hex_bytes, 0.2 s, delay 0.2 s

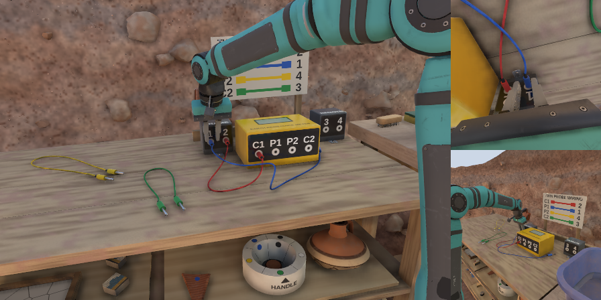R -54 285 886, -6 96 28, -98 0 -20, 23. Camera 355, -2 35 94, 100 5 0

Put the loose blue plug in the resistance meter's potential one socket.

8666A86627FC80C81DC58
